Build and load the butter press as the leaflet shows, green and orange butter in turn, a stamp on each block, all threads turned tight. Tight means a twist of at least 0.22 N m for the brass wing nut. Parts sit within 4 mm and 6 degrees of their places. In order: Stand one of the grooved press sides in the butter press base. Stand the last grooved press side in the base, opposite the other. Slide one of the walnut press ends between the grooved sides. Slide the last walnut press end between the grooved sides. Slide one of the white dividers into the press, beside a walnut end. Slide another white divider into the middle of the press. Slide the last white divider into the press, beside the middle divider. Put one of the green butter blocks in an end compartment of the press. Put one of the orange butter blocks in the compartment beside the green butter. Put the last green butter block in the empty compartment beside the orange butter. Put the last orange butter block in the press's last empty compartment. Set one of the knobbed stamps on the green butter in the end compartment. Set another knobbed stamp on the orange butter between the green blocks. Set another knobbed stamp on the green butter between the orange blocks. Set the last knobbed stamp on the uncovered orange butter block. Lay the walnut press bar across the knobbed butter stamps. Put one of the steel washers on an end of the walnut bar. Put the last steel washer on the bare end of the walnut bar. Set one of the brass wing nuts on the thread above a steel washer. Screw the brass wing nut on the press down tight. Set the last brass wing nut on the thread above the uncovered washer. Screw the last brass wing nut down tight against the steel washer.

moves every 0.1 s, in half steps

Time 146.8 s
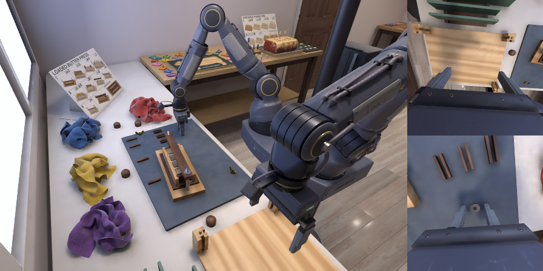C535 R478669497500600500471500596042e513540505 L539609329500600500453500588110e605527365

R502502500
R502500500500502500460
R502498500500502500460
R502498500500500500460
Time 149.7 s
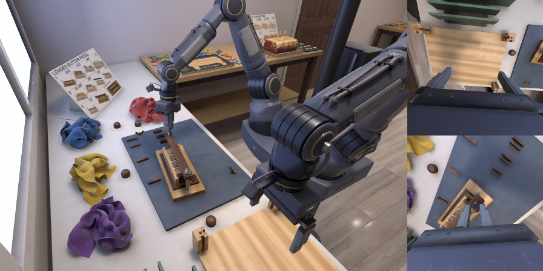C535 R470636456495599488540513591021e527529492 L539609329500600500453500588110e605527365

R500508502
R500506500
R500504498
R500502498
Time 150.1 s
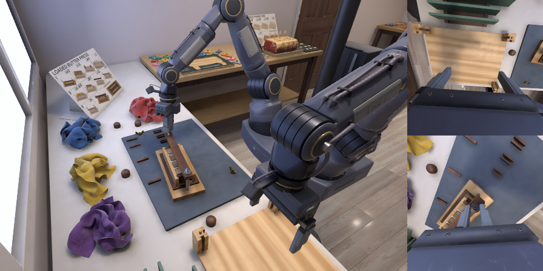C535 R469638456495599488540513591021e525530492 L539609329500600500453500588110e605527365

R500502498504500499500
R500502500512500495500
R502504500516500494500
R501506502514500495500
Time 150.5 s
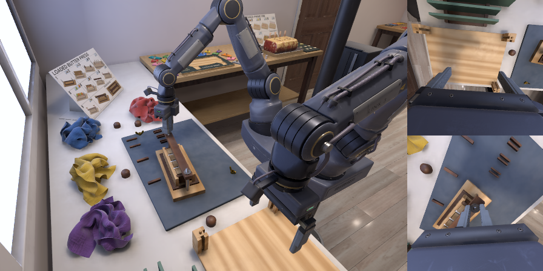C535 R469639455499600497540504592021e524531488 L539609329500600500453500588110e605527365

R501506502509500496500
R501508502
R501510502
R501512502
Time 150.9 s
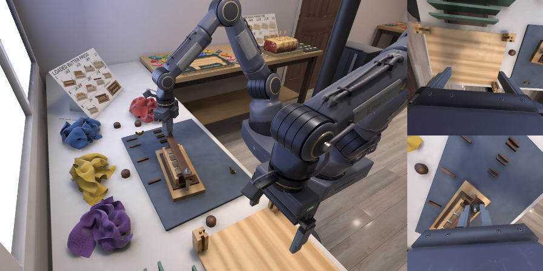C535 R469641456500600499540500592021e522532485 L539609329500600500453500588110e605527365

R502510500
R502506500
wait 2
R501500502500500500511
hold
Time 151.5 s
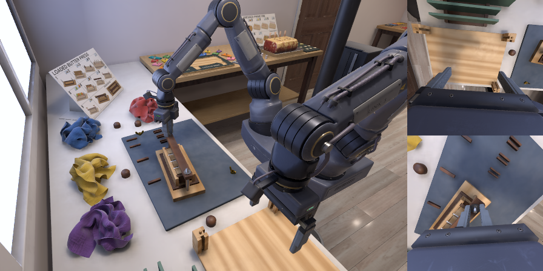C535 R469642456500600499540500592021e521533485 L539609329500600500453500588110e605527365

hold
hold
R502492500
R502472500
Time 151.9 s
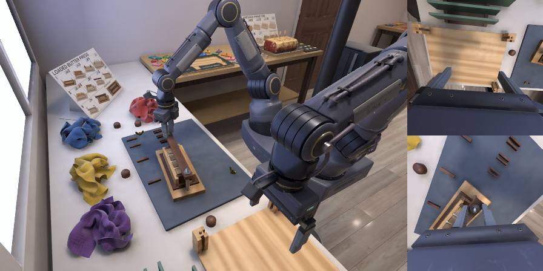C535 R469642456500600500540500592032e522532485 L539609329500600500453500588110e605527365

R491462510500494500500
R465476535500480500500
R439498557500470500500
R429522567500466500500
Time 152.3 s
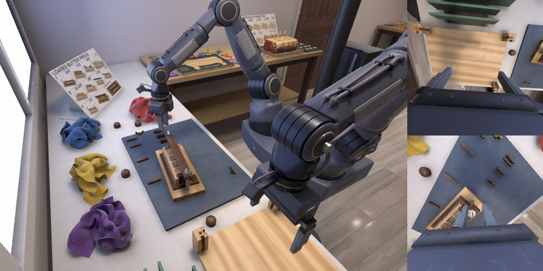C535 R462637462500600500528500596032e520533489 L539609329500600500453500588110e605527365

R431536566500466500500
R431542566500464500500
R431544566500464502500
R433544566500466502500
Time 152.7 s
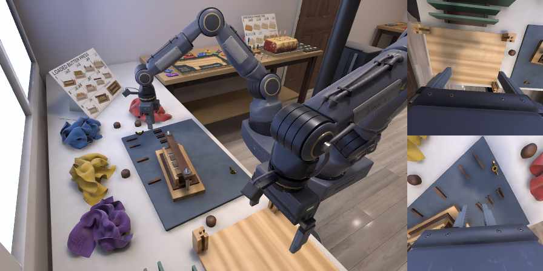C535 R446646477501600500501500600032e508543493 L539609329500600500453500588110e605527365

R433544566500466502500
R433548564500466502500
R441546556500468500500
R460538540502476500500
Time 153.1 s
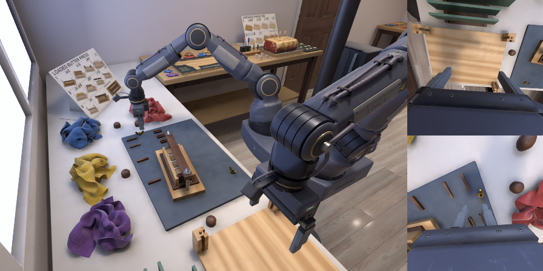C535 R432656491501600500476501597032e498557498 L539609329500600500453500588110e605527365

R478526522501486502500
R492512508500494502500
hold
hold
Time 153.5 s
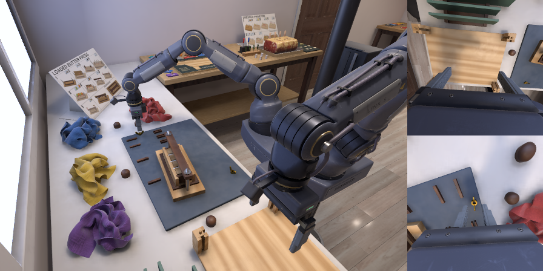C535 R428660494501600500470500595032e495562500 L539609329500600500453500588110e605527365

hold
hold
R502498499
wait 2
R500516498
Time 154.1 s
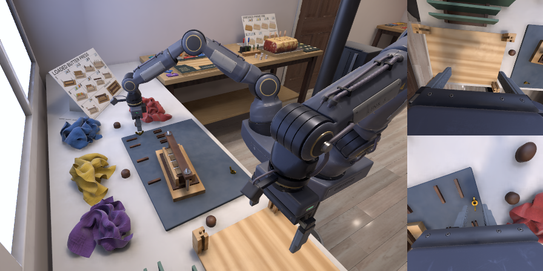C535 R428660493500600500470500595032e495561500 L539609329500600500453500588110e605527365

R499534496
R500540498
R502530500500498502468
R502516500
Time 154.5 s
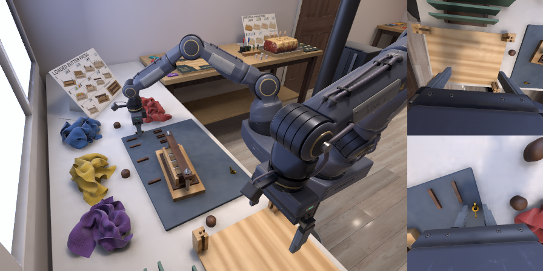C535 R428668493500600500469500595032e493566499 L539609329500600500453500588110e605527365

R502504500
hold
hold
hold
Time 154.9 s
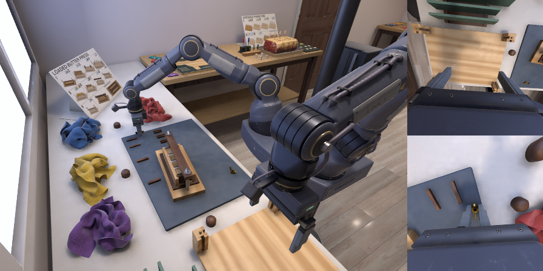C535 R428669493500600500469500595015e493566499 L539609329500600500453500588110e605527365

R504494499500502500500
R507478496500508500500
R513458489498516500500
R533442473496532499500
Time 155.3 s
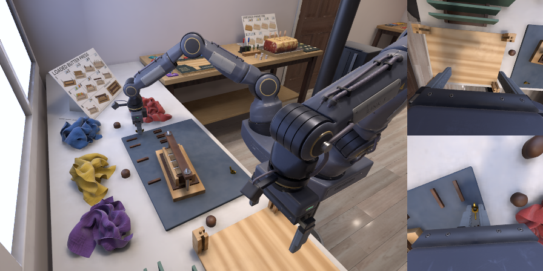C535 R429664492500600499475501597015e495563499 L539609329500600500453500588110e605527365

R554434455494544499500
R567434442494550499500
R570440440494550499500
R572442437494552501500
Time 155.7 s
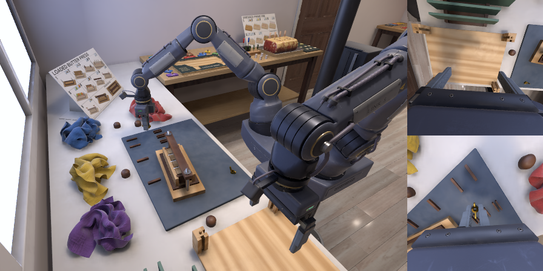C535 R442651480499600495511505599015e506546495 L539609329500600500453500588110e605527365

R572444437494552501500
R572444437493552503500
R570446440493550503500
R572450437493552503500e564454497
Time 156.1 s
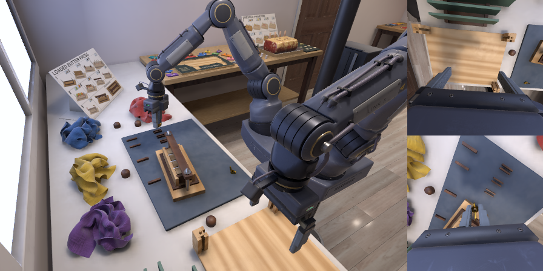C535 R458639466494599491548511587015e520533492 L539609329500600500453500588110e605527365

R567460442495548503500
R552482455495538503500
R534504471496526501500
R517510488498514500500
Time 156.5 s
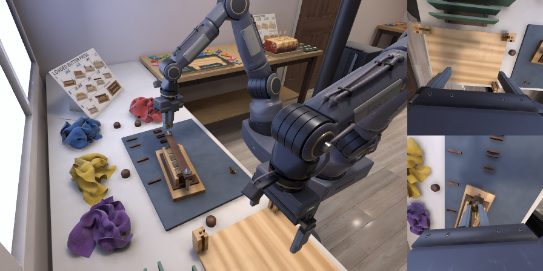C535 R469635456489599490571515569015e529528490 L539609329500600500453500588110e605527365

hold
hold
hold
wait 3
R500500502
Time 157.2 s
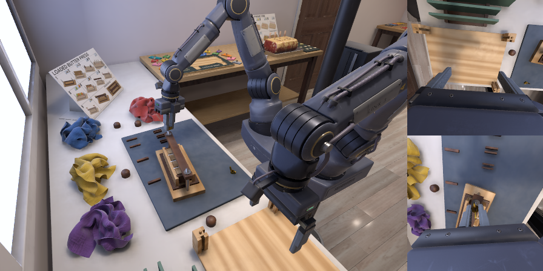C535 R469635456490599490572515568015e529528490 L539609329500600500453500588110e605527365

hold
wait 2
R502500500
R501506502
R501508502
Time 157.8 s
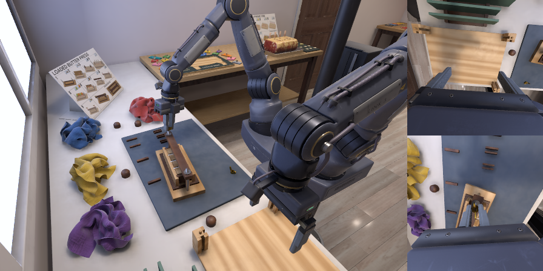C535 R469636456490599490572515568015e529528490 L539609329500600500453500588110e605527365

R502508500
R502504500
R500502500
R498502500
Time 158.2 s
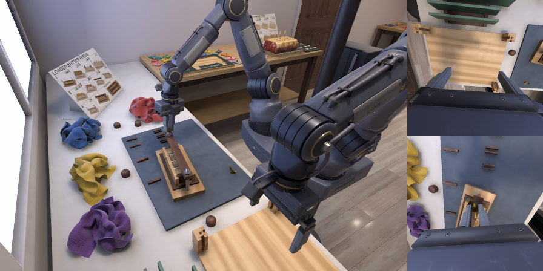C535 R469638456490599490572515568015e528528489 L539609329500600500453500588110e605527365

R500502500508500494500
R500502500513500487500
R502504500514500485500
R501504502511500490500
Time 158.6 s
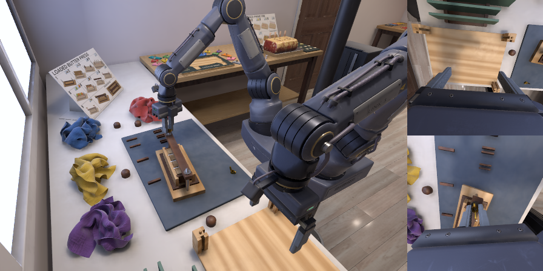C535 R469638456498600497573503569015e525530485 L539609329500600500453500588110e605527365

R501506502505500495500
R501508502
hold
hold
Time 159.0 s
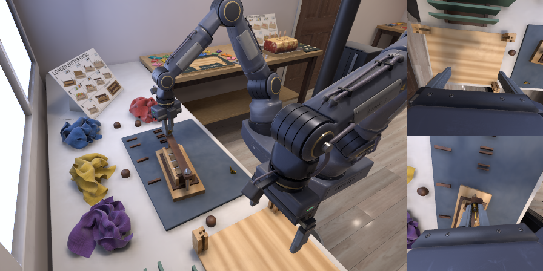C535 R469640456500600500573500569015e523531483 L539609329500600500453500588110e605527365

R501500502500546500500
R501500502500592500500
R502500500502608500500
R502500500502610500500
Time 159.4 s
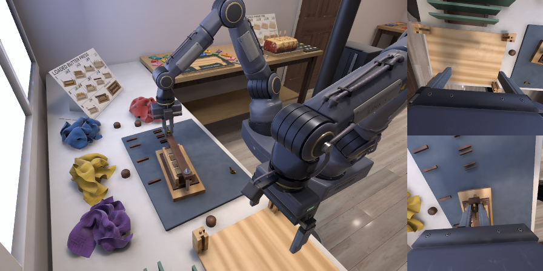C535 R469640456500600500598500521015e525531478 L539609329500600500453500588110e605527365

R502500500500608500500
R502500500500600500531
R502500500502566500500
R502500500500524500500
